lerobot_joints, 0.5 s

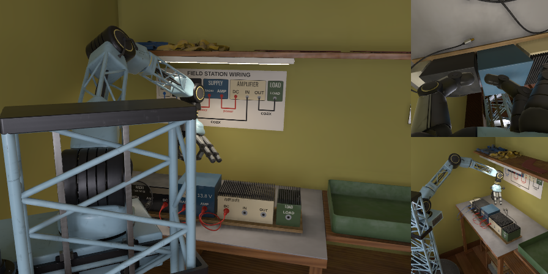R joints 13 55 -44 77 -147 -77 -98, 640 -448 181, -20 14 -97, -77 -63 7, 19, tips 0 -23 158, 30 124 157, 0 20 160, -30 125 157. Torso joints 538. Base. Camera -719 98 636, 88 -40 -24, -41 -91 1
{"j1.pos": 12.9, "j2.pos": 54.6, "j3.pos": -43.8, "j4.pos": 76.9, "j5.pos": -147.4, "j6.pos": -76.7, "j7.pos": -98.4, "grip.pos": 13, "thumb_x.pos": 0.0, "thumb_y.pos": -22.5, "thumb_z.pos": 157.9, "index_x.pos": 30.3, "index_y.pos": 124.3, "index_z.pos": 157.1, "middle_x.pos": 0.0, "middle_y.pos": 20.0, "middle_z.pos": 160.1, "ring_x.pos": -30.3, "ring_y.pos": 124.6, "ring_z.pos": 156.9, "t1.pos": 538.5, "forward.pos": 0.0, "left.pos": 0.0, "turn_left.pos": 0.0}

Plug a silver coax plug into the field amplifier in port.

{"j1.pos": 13.4, "j2.pos": 65.7, "j3.pos": -42.4, "j4.pos": 67.6, "j5.pos": -145.1, "j6.pos": -79.5, "j7.pos": -113.1, "grip.pos": 12, "thumb_x.pos": 0.0, "thumb_y.pos": -22.4, "thumb_z.pos": 158.0, "index_x.pos": 30.3, "index_y.pos": 125.1, "index_z.pos": 157.3, "middle_x.pos": 0.0, "middle_y.pos": 19.8, "middle_z.pos": 160.1, "ring_x.pos": -30.3, "ring_y.pos": 124.6, "ring_z.pos": 157.3, "t1.pos": 539.7, "forward.pos": -0.1, "left.pos": -0.1, "turn_left.pos": 0.0}
